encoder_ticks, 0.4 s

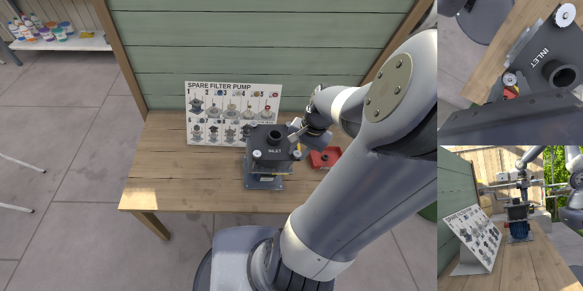R joints 16 18 107 0 56 -162, 387 -89 256, -1 1 -100, 56 83 0, 28. Torso joints 503. Base. Camera 14 156 799, 59 2 -81, 4 -100 0
2225,2249,3264,2053,2689,209,28,503,0,0,2048

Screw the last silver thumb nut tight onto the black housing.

2224,2248,3267,2051,2685,655,0,503,0,0,2048
